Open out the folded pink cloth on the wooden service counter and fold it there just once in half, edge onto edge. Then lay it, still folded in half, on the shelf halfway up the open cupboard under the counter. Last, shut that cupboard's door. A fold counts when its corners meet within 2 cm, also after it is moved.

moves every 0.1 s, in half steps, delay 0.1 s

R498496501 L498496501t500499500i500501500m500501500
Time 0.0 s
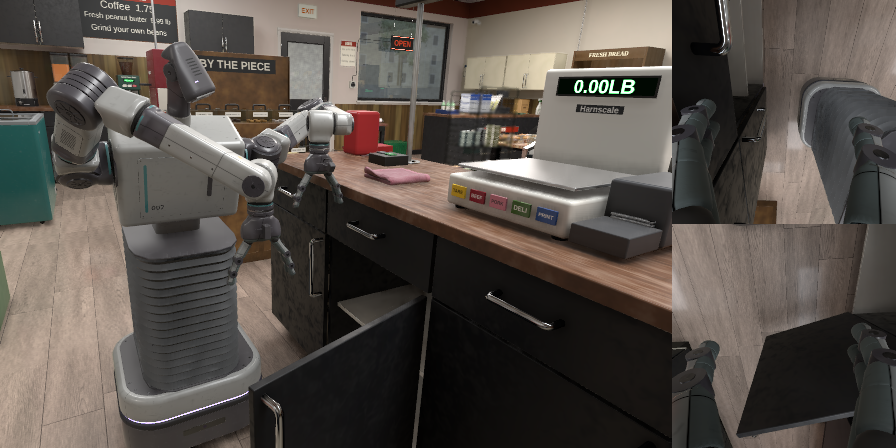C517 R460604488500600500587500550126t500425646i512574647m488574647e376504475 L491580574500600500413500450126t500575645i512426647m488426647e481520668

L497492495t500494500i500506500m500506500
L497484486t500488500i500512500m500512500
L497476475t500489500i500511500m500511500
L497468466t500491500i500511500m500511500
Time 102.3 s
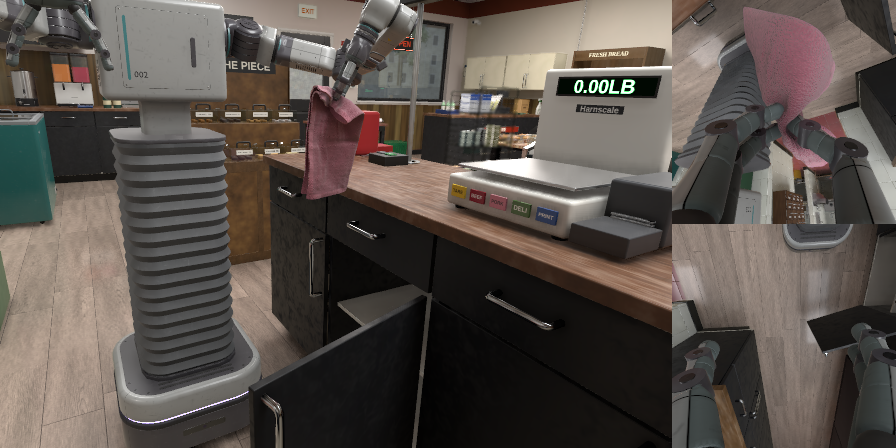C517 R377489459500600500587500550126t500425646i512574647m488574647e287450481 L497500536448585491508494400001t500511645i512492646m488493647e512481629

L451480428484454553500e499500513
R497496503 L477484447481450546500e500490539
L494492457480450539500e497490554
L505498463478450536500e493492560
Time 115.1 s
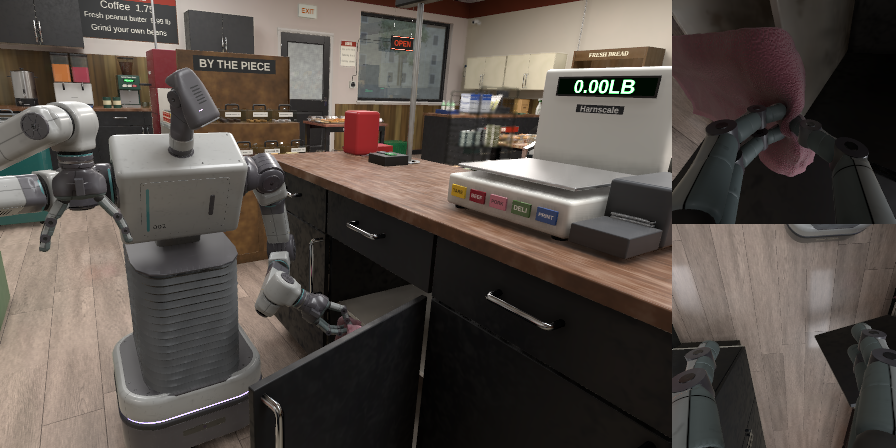C517 R376575459500600500587500550126t500425646i512574647m488574647e293558454 L517669540583555511555417507000t500512646i512494645m488496645e456640627

L569514538504468487500
L568514539504470487500
L555512532502474490500
L541508524500482491500
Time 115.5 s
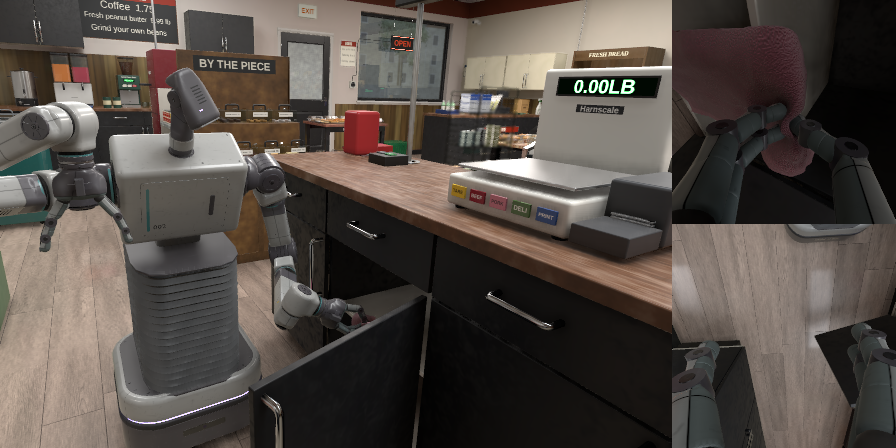C517 R376575459500600500587500550126t500425646i512574647m488574647e293558454 L531671547583547530545412515000t500512646i512495645m488496645e458642621

L523504513500490496500
hold
hold
hold
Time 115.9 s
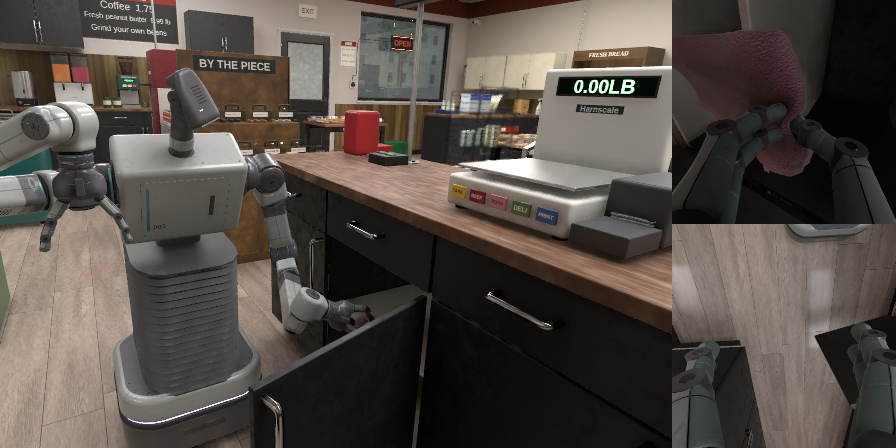C517 R376575459500600500587500550126t500425646i512574647m488574647e293558454 L534672549582546533542411517000t500512646i512495645m488496645e459643620

hold
hold
hold
hold
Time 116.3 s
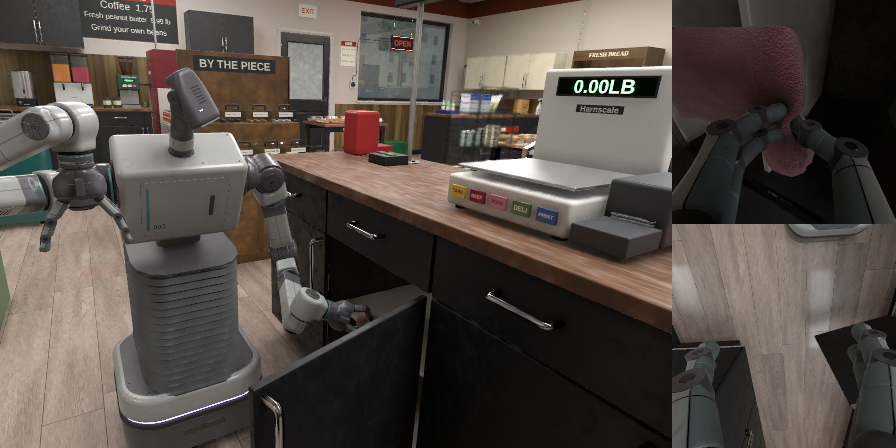C517 R376575459500600500587500550126t500425646i512574647m488574647e293558454 L533672549582546533543411517000t500512646i512495645m488496645e459643620

hold
hold
hold
hold
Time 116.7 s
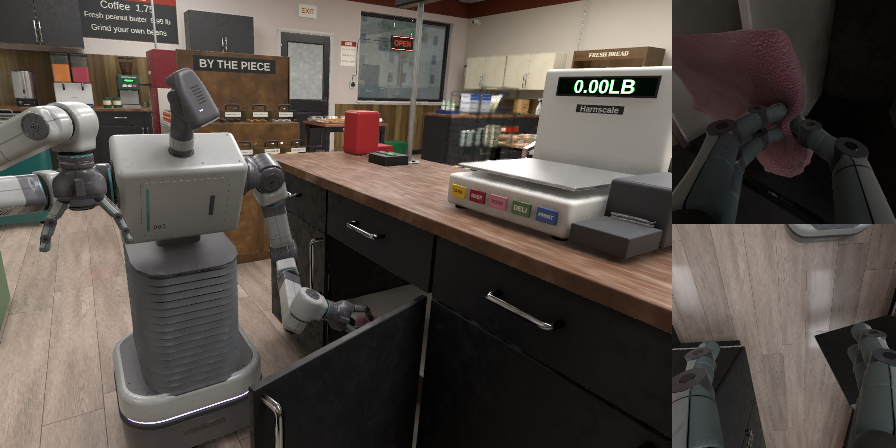C517 R376575459500600500587500550126t500425646i512574647m488574647e293558454 L533672549582546533543411517000t500512646i512495645m488496645e459643620

hold
hold
hold
hold
